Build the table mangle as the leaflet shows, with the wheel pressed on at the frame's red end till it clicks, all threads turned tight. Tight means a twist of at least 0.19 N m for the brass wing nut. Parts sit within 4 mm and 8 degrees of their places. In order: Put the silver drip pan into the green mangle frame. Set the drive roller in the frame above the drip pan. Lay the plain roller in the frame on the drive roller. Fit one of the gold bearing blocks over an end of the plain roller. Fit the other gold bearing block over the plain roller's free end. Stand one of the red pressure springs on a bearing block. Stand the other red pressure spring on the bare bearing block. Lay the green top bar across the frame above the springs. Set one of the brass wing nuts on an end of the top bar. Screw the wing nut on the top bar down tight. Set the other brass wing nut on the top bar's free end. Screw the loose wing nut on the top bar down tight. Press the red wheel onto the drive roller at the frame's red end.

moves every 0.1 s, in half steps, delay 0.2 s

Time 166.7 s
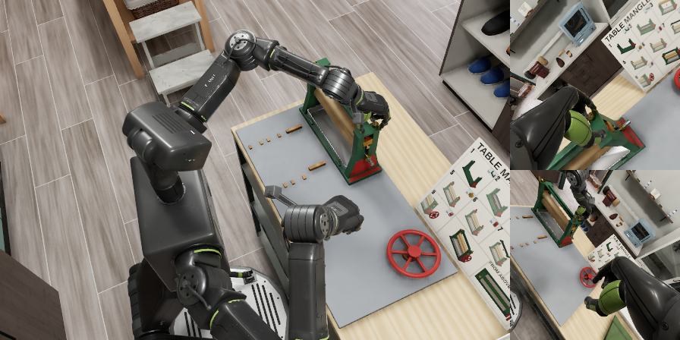C556 R521730361500600500570500571017t515524624i515569625m507544574r490540566l478539559e498721279 L555765455500600500403500476026t515481624i515422625m506457574r490460566l479461559e469717496

L473500518i501504500
L484500519i500505500
L490500519i499507500
L492500521i498508500
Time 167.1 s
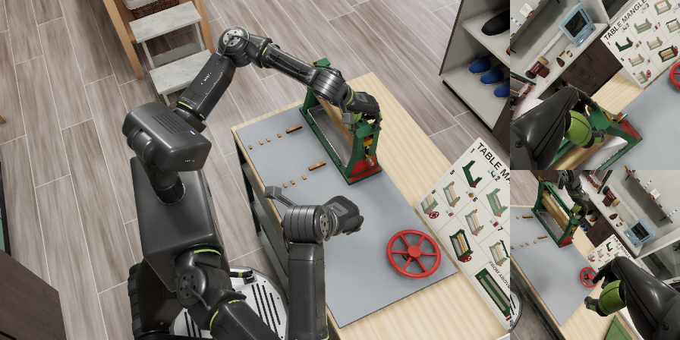C556 R521730361500600500570500571017t515524624i515569625m507544574r490540566l478539559e498721279 L551765457501600500403500477027t515481624i517421626m506457574r490460566l479461559e465717499

L490500523i498509499
L490500525i498509499
Li498509498
L492502521i497510498
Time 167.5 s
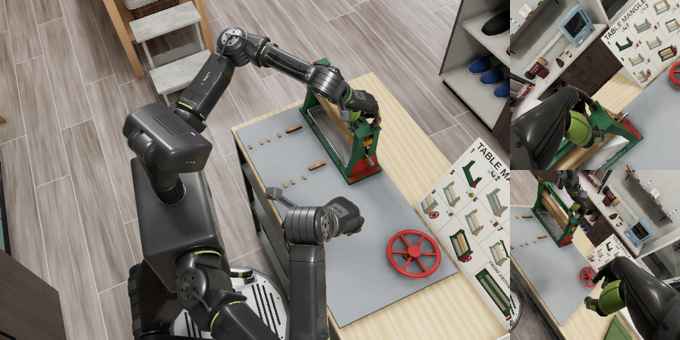C556 R522730360500600500570500571017t515524624i515569625m507544574r490540566l478539559e498721279 L551765458500600499402500478026t515481624i518422626m506457574r490460566l479461559e464718501

Li497510498
Li496511498
Li496512498
hold
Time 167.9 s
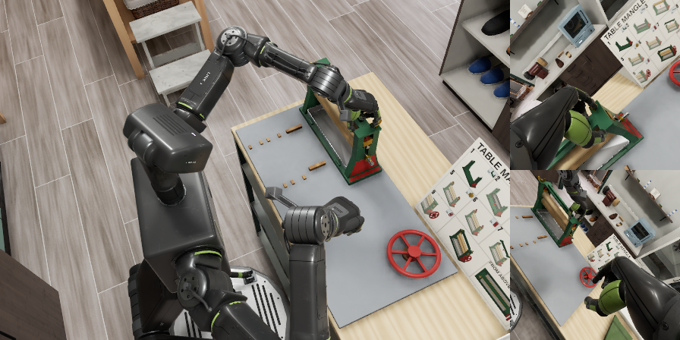C556 R522730361500600500570500571017t515524624i515569625m507544574r490540566l478539559e498720279 L551765458501600499402500479026t515481624i518422626m506457574r490460566l479461559e463718501

Li496513498
R505508508500502500500t500490500i500510500 L493500517i496513497
R521528514500504500500 L495500508i496514497
R538552521500508500500 L496490500i496515497
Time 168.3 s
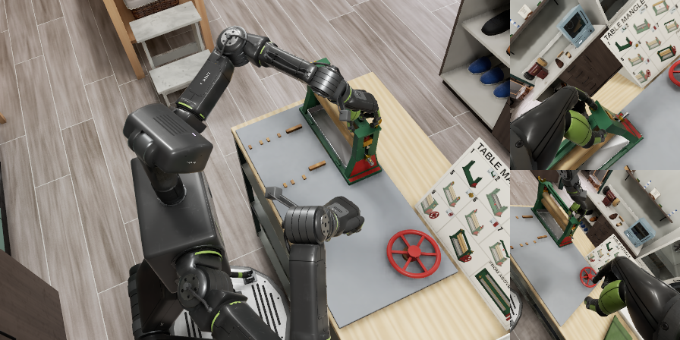C556 R522731361500600500571500571020t515522624i515571625m507544575r490540566l478539559e499721279 L551765458501600499402500479026t515481624i517423626m506457574r490460566l479461559e463718501

R552570524500510500500 L495472492i496514497
R560578523500512498500 L486448495i498513497
R562580523500512498500 L468430503i498505499e484466495
R564580523500512500500e521524514 L458434504i499493501
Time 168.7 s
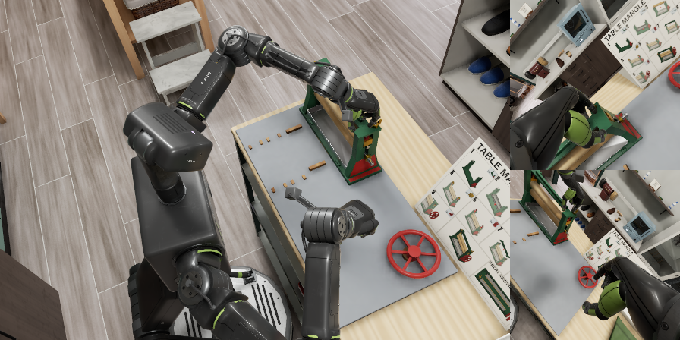C556 R536748367500600500576500565032t515514624i515579625m507544575r490540566l478539559e502727281 L549757457500600500403500476019t515481624i515436623m507457574r490460566l479461559e464715499

R566582524502514500500e524522520 L460448505i499490502
R568582524502514498500 L472466504i500492501
R566582524500512498500 L488484503
R566580524500512498500 L496496500
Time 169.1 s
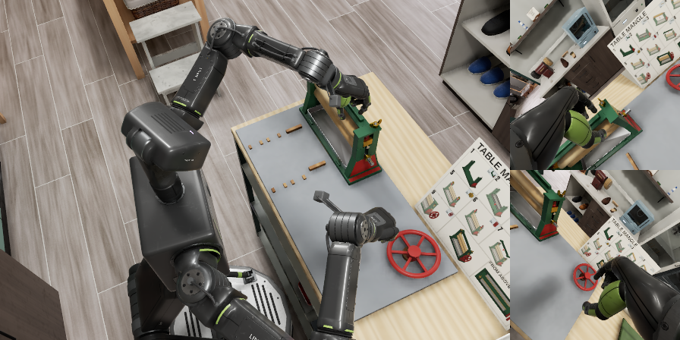C556 R551766371499600500582501557032t515514624i515579625m507544575r490540566l478539559e507732285 L542747458500600500403500476024t515481624i515427625m507457574r490460566l479461559e458710501

R566582524502512498500
R564580524502514498500
R564580524500514498500
R566580524500512498500
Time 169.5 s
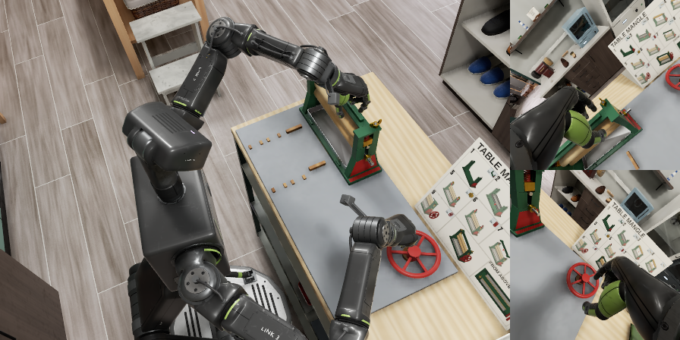C556 R564783376499600500587501550032t515514624i515579625m507544575r490540566l478539559e514739292 L542748458500600500403500476024t515481624i515426625m506457574r490460566l479461559e458710500

R566580524502512498500
R560574523502512500500
R550560518500510498500
R533538511500508498500
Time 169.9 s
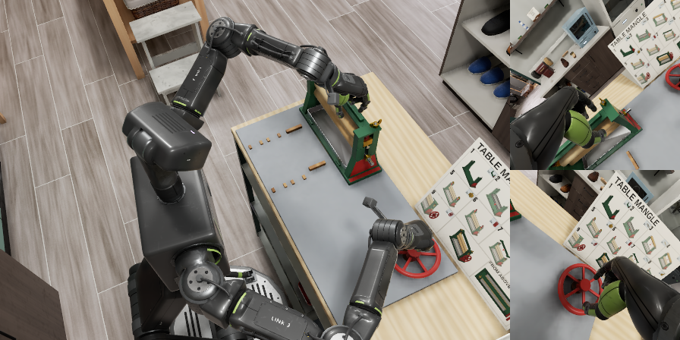C556 R578801381499600500591501542032t515514624i515579625m507544575r490540566l478539559e520747303 L542748458500600500403500476024t515481624i515426625m506457574r490460566l479461559e458710500

R512514505
hold
hold
hold
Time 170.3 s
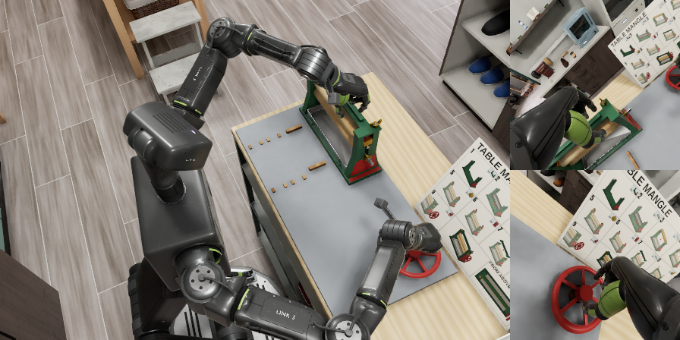C556 R583806383499600500592501539032t515514624i515579625m507544575r490540566l478539559e521749307 L542748458500600500403500476024t515481624i515426625m506457574r490460566l479461559e458710501

hold
hold
hold
R498520498e500502502
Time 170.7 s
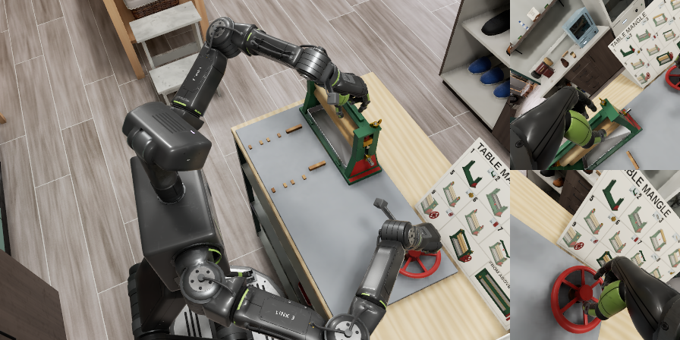C556 R583806383499600500592501539032t515514624i515579625m507544575r490540566l478539559e521749307 L542748458500600500403500476024t515481624i515426625m506457574r490460566l479461559e458710501

R498542496
R500546498
R498538500
R498520500
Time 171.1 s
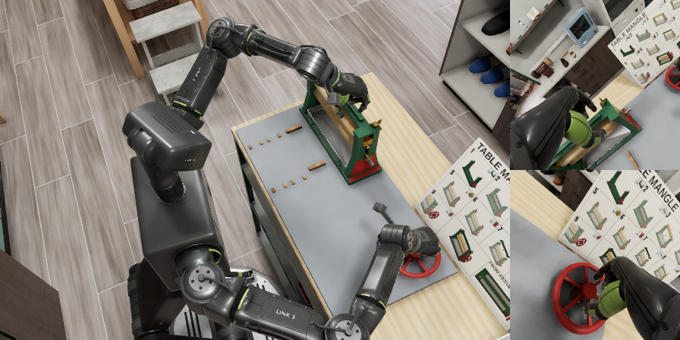C556 R583813382499600500592501539032t515514624i515579625m507544575r490540566l478539559e521752307 L542748458500600500403500476024t515481624i515426625m506457574r490460566l479461559e458710500

hold
hold
hold
hold
Rt500506500i500495500
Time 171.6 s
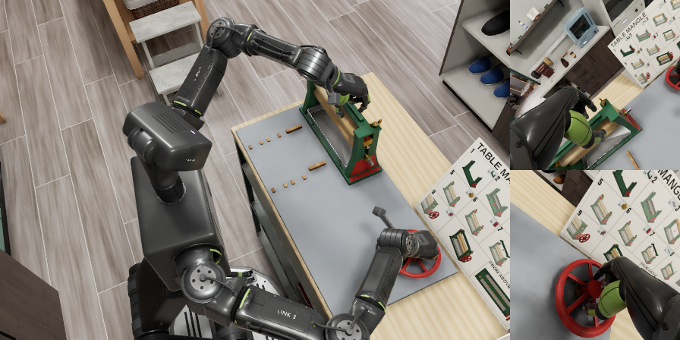C556 R583816382500600500592500539032t515514624i515579625m507544575r490540566l478539559e521753308 L542748458500600500403500476024t515481624i515426625m506457574r490460566l479461559e458710500

hold
Ri500495500
Rt500504500i500495500
Rt500504500i500495500
Ri500495500
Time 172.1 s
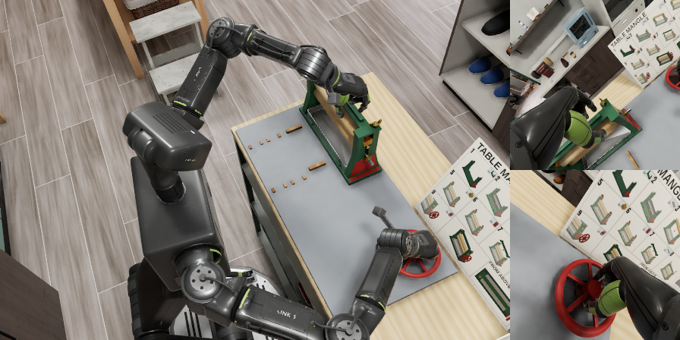C556 R583816382500600500592500539024t515520624i515574625m507544575r490540566l478539559e521753308 L542748458500600500403500476024t515481624i515426625m506457574r490460566l479461559e458710500

Rt500504500i500495500
Rt500507498i501492498m500500499
Rt502524493i504477492m500500497r500500497l501501498
Rt504537485i506464484
Rt504538485i506464484m500500497r500500497l501501497
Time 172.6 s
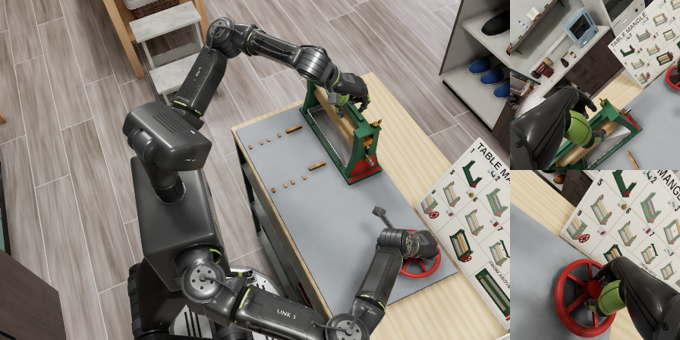C556 R583816382500600500592500539018t516524624i516569625m507544573r490540565l478539559e521753308 L542748458500600500403500476024t515481624i515426625m506457574r490460566l479461559e458710500

Rt502529490i503471489m500500497r500500497
Rt502521494i503479493m500500497l501500498
Rt501517495i503483495m500500497r500500497l500500498
Ri503482495m500500497l500500498
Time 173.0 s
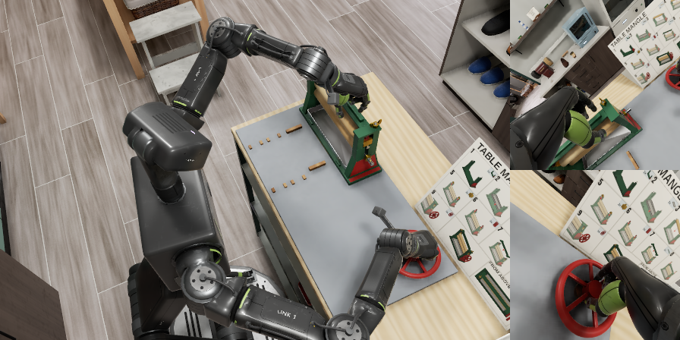C556 R583816382499600500592501539017t516524624i515569625m507544569r490540561l479540555e521753308 L542748458500600500403500476024t515481624i515426625m506457574r490460566l479461559e458710501

R498482500502500500500m500500497r500501497l500500498
R496458502504502502500
R495446512511504507500t501520495i503480494m500500497r500501497l500501498
R490456525519506514500t501524493i504476492
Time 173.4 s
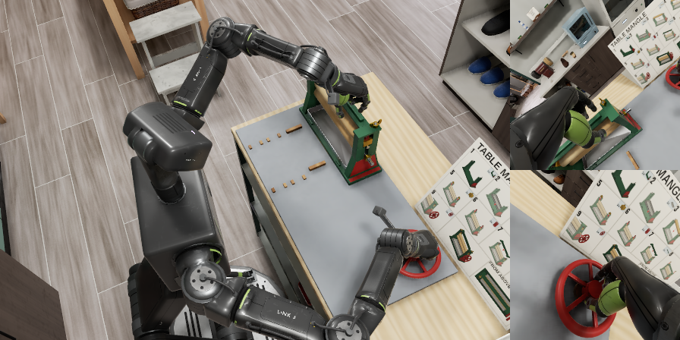C556 R583811383498600502592501538017t516524624i515569625m507544566r490541558l479540553e521752307 L542748458500600500403500476024t515481624i515426625m506457574r490460566l479461559e458710501

R489470531526510520500t502528491i505472490m500501498r500501498
R489482533528510520500t503532488i506468487l500501499
R487486535528510520500t504536486i505465484r499501499
R487486533528510522500t505539483i506462481
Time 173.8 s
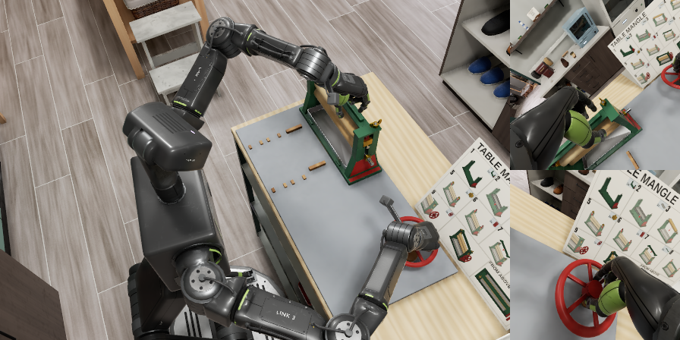C556 R581807389486597519594507533017t514524624i516568625m507545563r490542556l478541551e521752308 L542748458500600500403500476024t515481624i515426625m506457574r490460566l479461559e458710501

R487486533528510522500
R487486533528510520500r500501500
R485488533528510520500
R487488531528510520500
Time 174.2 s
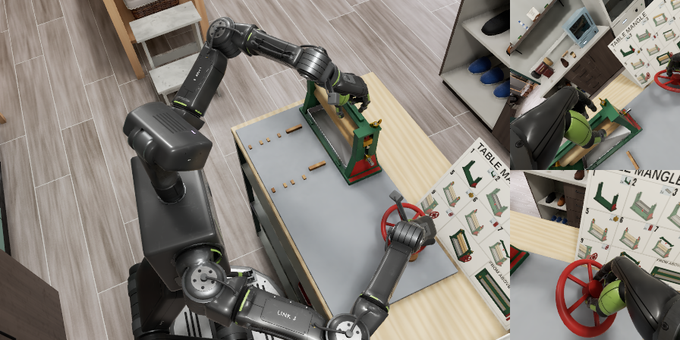C556 R578805398474587541595515528016t514525624i516569625m507545563r490543556l478542551e521755309 L542748458500600500403500476024t515481624i515426625m506457574r490460566l479461559e458710501

R487488533528510522500
R487488533530510521500
R487488533528510520500
R485490533528510520500t507538483
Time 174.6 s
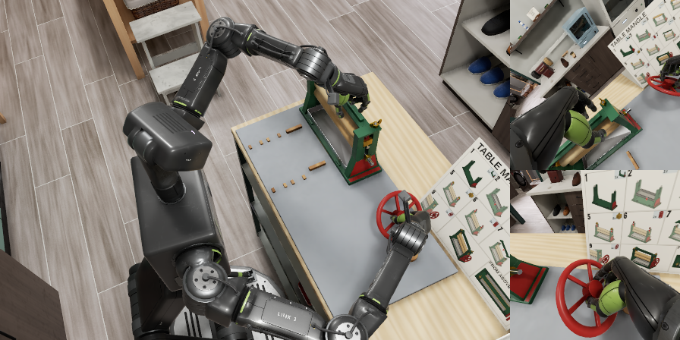C556 R575802407464569563593526525016t513525624i516569625m507545563r490543556l478542551e521760310 L542748458500600500403500476024t515481624i515426625m506457574r490460566l479461559e458710501

R485490533528510520500
R485490533528510522500
R485488533528510522500
R483492534528510520500
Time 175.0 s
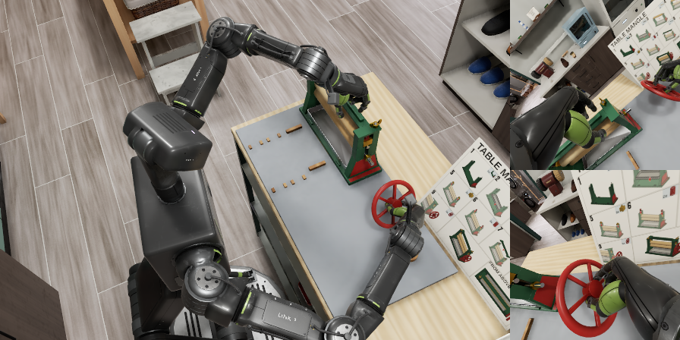C556 R572800416460547578590535525016t514526624i516569625m507545563r490543556l478542551e520766312 L542748458500600500403500476024t515481624i515426625m506457574r490460566l479461559e458710501

R483490536528512520500
R483490538528510522500
R483490538528510522500t508538483
R483492538528510520500
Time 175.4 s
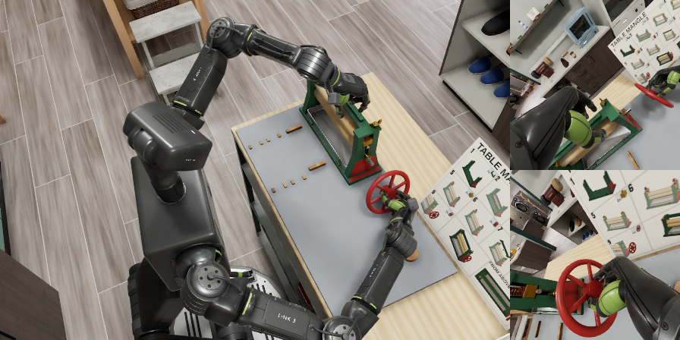C556 R569798424461526588586543526016t514526624i516569625m507545563r490543556l478542551e518773315 L542748458500600500403500476024t515481624i515426625m506457574r490460566l479461559e458710501

R480490542526508518500
R476492548519506512500
R476494548511504507500
R481496538
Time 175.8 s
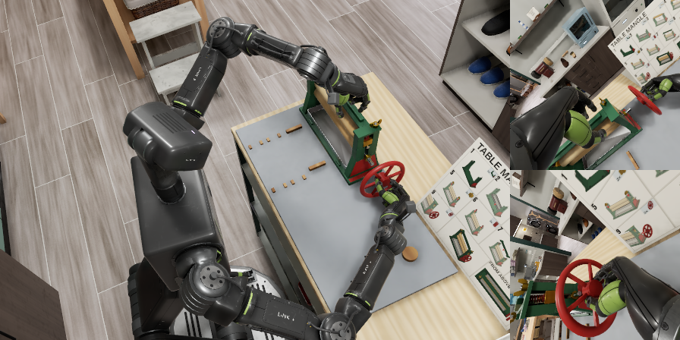C556 R565796435465503593582549529016t516526624i516569625m507545563r490543556l478542551e516780320 L542748458500600500403500476024t515481624i515426625m506457574r490460566l479461559e458710501

R488496521
hold
R496496498
hold
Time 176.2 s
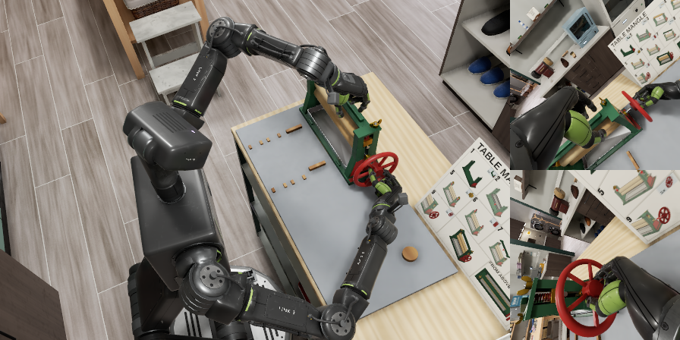C556 R563796440465503594582550529016t516526624i516569625m507545563r490543556l478542551e517780323 L542748458500600500403500476024t515481624i515426625m506457574r490460566l479461559e458710501

hold
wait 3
R498494498
hold
hold
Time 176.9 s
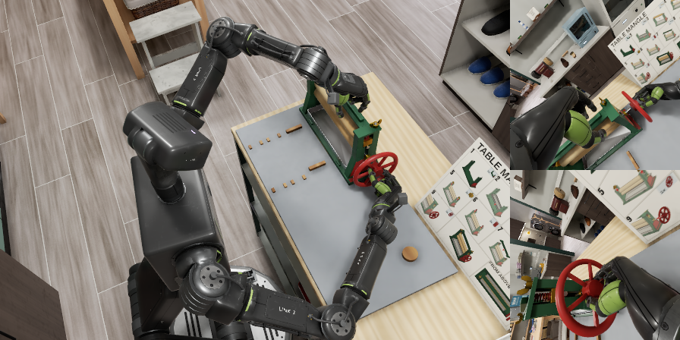C556 R563796439465503594582550529016t516526624i516569625m507545563r490543556l478542551e517780323 L542748458500600500403500476024t515481624i515426625m506457574r490460566l479461559e458710501

hold
R500502504504498502500
R503506510506494501500
R501504508504494502500
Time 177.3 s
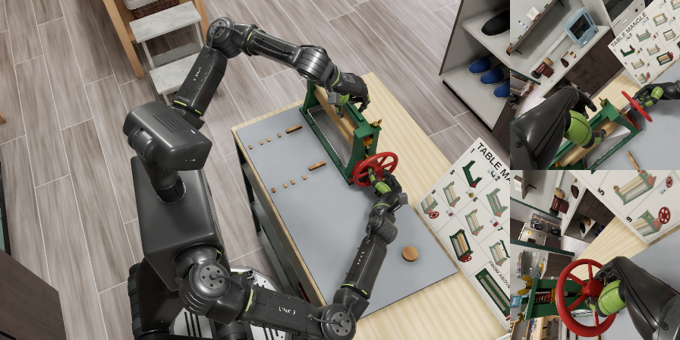C556 R563796440465502593581550530016t516526624i516569625m507545563r490543556l478542551e517781324 L542748458500600500403500476024t515481624i515426625m506457574r490460566l479461559e458710501

hold
hold
hold
hold
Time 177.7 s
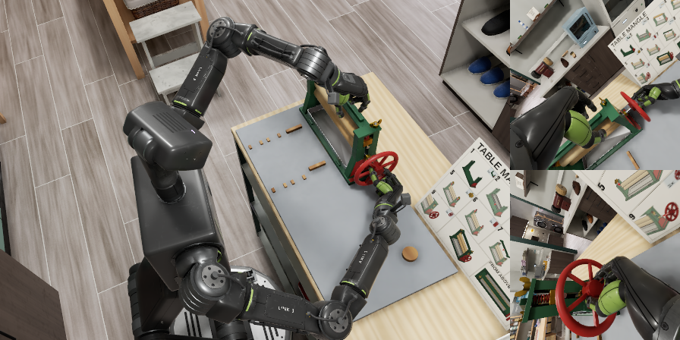C556 R563797441462500592580550533016t516526624i516569625m507545563r490543556l478542551e516783327 L542748458500600500403500476024t515481624i515426625m506457574r490460566l479461559e458710501

hold
R494496505
R491496511
R489496513
R491496511
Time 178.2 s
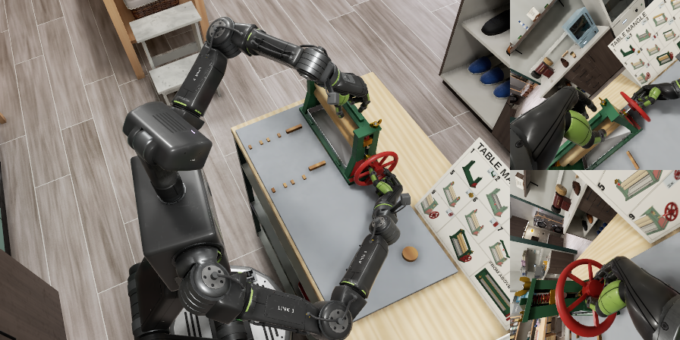C556 R563798442462500593580550533016t516526624i516569625m507545563r490543556l478542551e516783328 L542748458500600500403500476024t515481624i515426625m506457574r490460566l479461559e458710501

R493496507
hold
R498494498
hold
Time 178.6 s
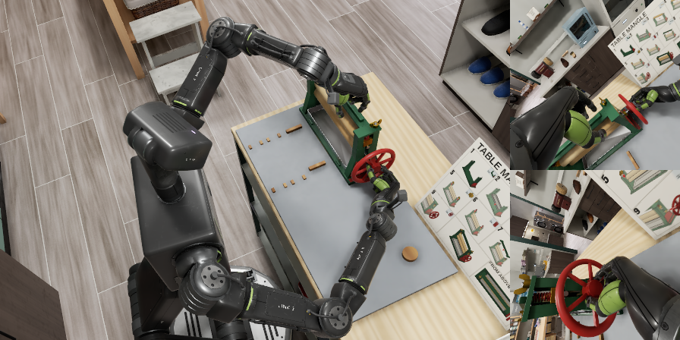C556 R562798444462500593580550533016t516526624i516569625m507545563r490543556l478542551e516783329 L542748458500600500403500476024t515481624i515426625m506457574r490460566l479461559e458710501

hold
hold
R494496505
R491496513
R488496519
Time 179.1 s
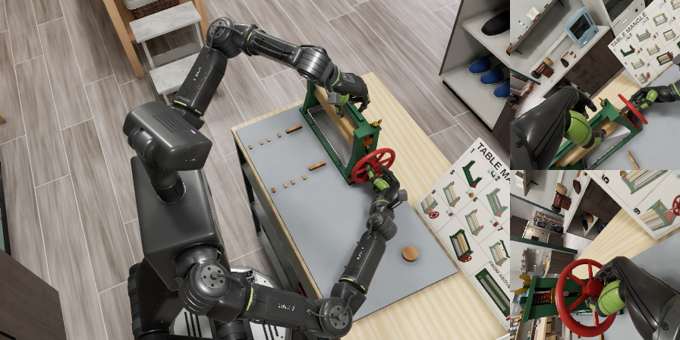C556 R562797444462500593580550533016t516526624i516569625m507545563r490543556l478542551e516783329 L542748458500600500403500476024t515481624i515426625m506457574r490460566l479461559e458710501

R488496521t507538483i506462482
R488496521
R482496528
R479496536
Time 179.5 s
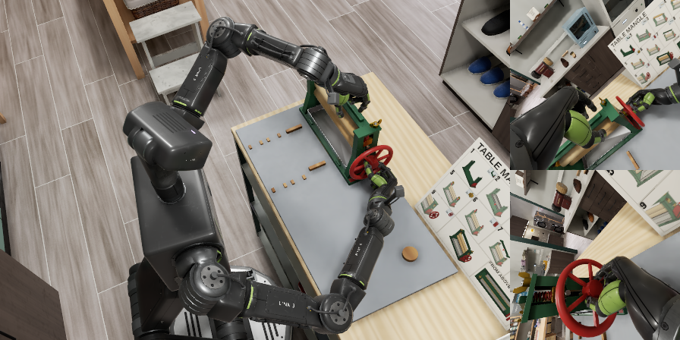C556 R561798447463500593580550532016t516526624i515569625m507545563r490543556l478542551e516783331 L542748458500600500403500476024t515481624i515426625m506457574r490460566l479461559e458710500

R476496542t504538483i507462482
R474496546
R472496549e505490530
R470496549
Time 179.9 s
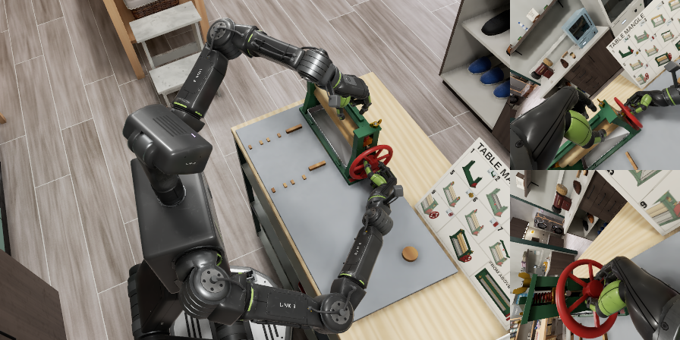C556 R561798448464499593581550532017t515524623i515567624m507545563r490543556l478542551e517782333 L543747456500600500403500476024t515481624i515426625m506457574r490460566l479461559e458710501

R472494543
R477494530
R481494516
R488494503
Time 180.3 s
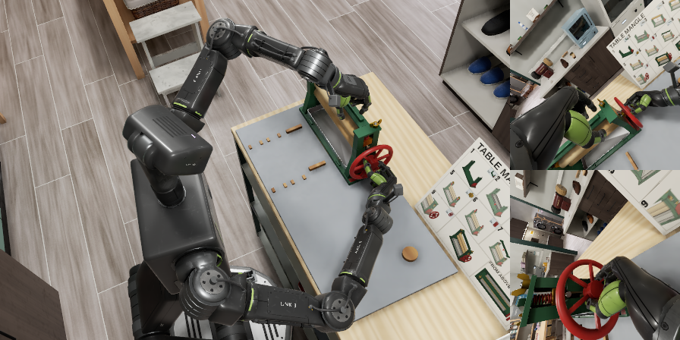C556 R561798449464500593581550532017t515523623i515566624m507545563r490543556l478542551e517781333 L542748456500600500403500476024t515481624i515426625m506457574r490460566l479461559e458710501

R492494495
R492496495
R492496497
hold
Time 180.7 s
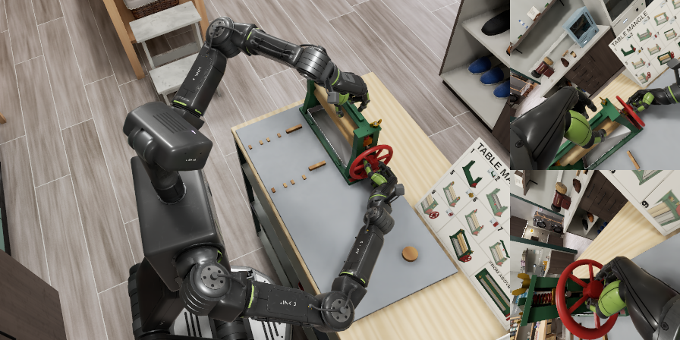C556 R561798448462500593580550533017t515524623i515567624m507545563r490543556l478542551e517782331 L542748459500600500403500476024t515481624i515426625m506457574r490460566l479461559e458710501

hold
hold
hold
R499496488
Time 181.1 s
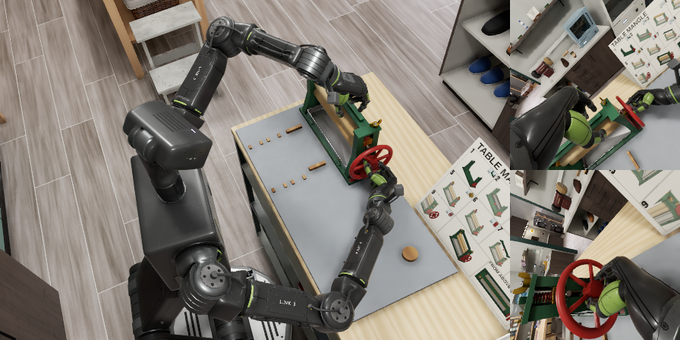C556 R561798448463500593580550532017t515524623i515567624m507545563r490543556l478542551e517782331 L542748458500600500403500476024t515481624i515426625m506457574r490460566l479461559e458709501

R502496480
R502496480
hold
hold
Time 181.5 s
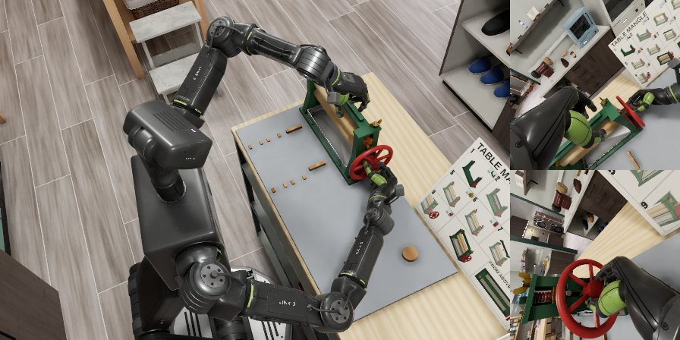C556 R561797447462500593580550533016t515525624i515568624m507545563r490543556l478542551e517782330 L542748459500600500403500476024t515481624i515426625m506457574r490460566l479461559e458709501

R501498486t502520494i503479494
Rt500499500i500499500
Rt500498500i500502500
Rt500496500i500503500
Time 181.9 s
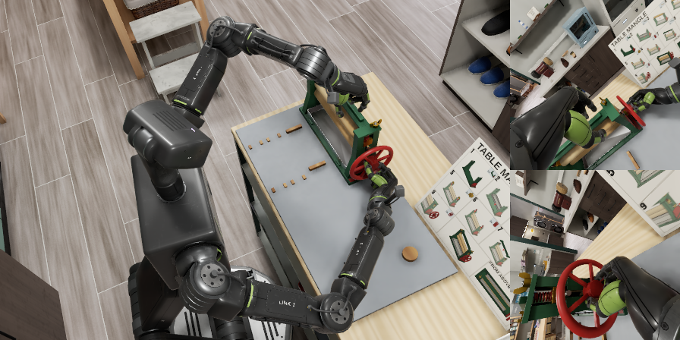C556 R561797447462500593580550533018t515524624i514569625m507545563r490543556l478542551e517782330 L542748458500600500403500476024t515481624i515426625m506457574r490460566l479461559e458709500

Rt501488500i501509500m500499503r500499502l500499501
Ri501511500m500499506r500500504l501497503
Rt501494500i501509500m500498507r500499504l501498505
Ri500501500m499500506r500497504
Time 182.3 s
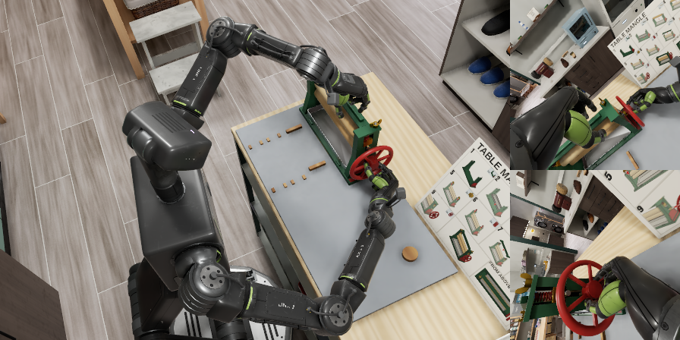C556 R561797445462500593580550533029t515516624i515577625m507544565r490543557l478541551e516782329 L542747457500600500403500476024t515481624i515426625m506457574r490460566l479461559e458710500

R501498490t500501500i500497500m499500505r500498504
R506498475r500499505l500500502
R513498461m500500502
R518498450l500500502
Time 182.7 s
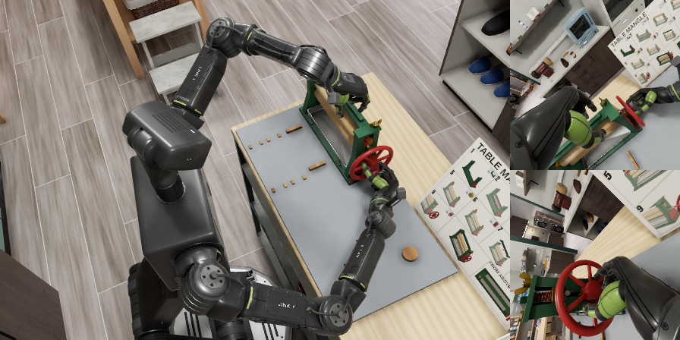C556 R562797443462500593580550533033t515513624i515580625m506543573r490540564l478539556e516783328 L542748458500600500403500476024t515481624i515426625m506457574r490460566l479461559e458710501

R521496444
R521498444l501500502
R520498450
R514498459
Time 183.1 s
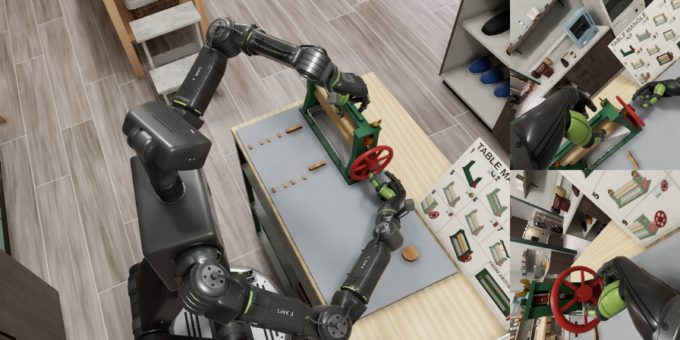C556 R567798432462500593580550533033t515514624i515579625m506544574r490540566l478539558e514784322 L542748458500600500403500476024t515481624i515426625m506457574r490460566l479461559e458710501

R508498473
R503498488
hold
hold
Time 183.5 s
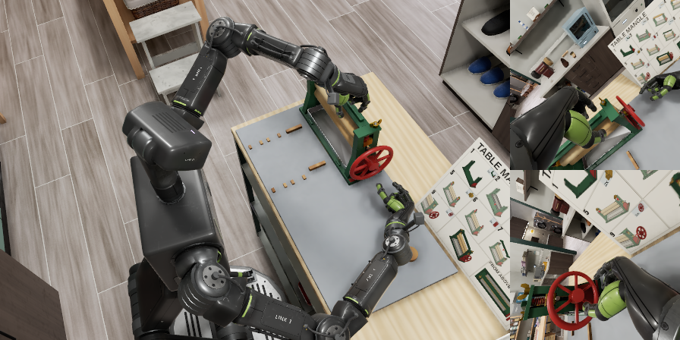C556 R570798426462500593580550533033t515514624i515579625m506544574r490540566l479539559e514784319 L542748458500600500403500476024t515481624i515426625m506457574r490460566l479461559e458710501

hold
hold
hold
hold
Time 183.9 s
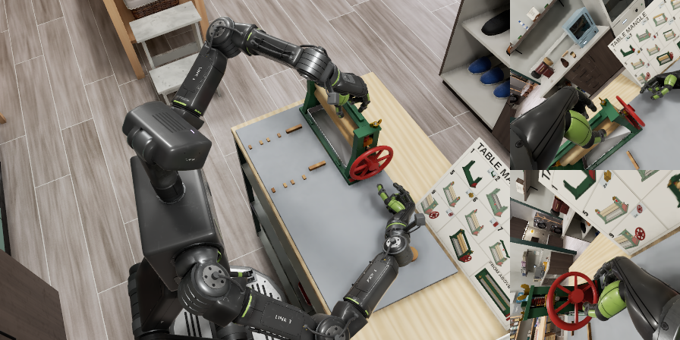C556 R570798426462500593580550533033t515514624i515579625m506544574r490540566l479539559e514784319 L542748458500600500403500476024t515481624i515426625m506457574r490460566l479461559e458710501

hold
hold
hold
hold
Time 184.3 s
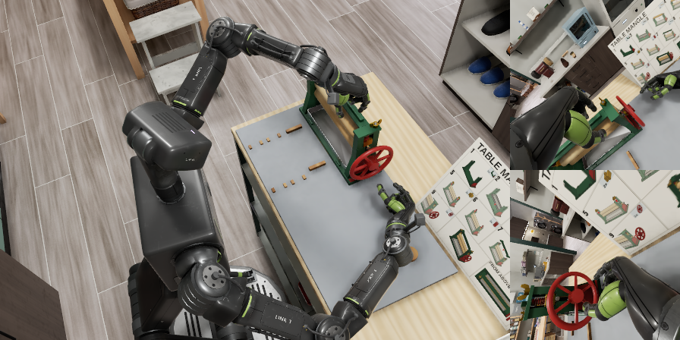C556 R570798426462500593580550533033t515514624i515579625m506544574r490540566l479539559e514784319 L542748458500600500403500476024t515481624i515426625m506457574r490460566l479461559e458710501

done
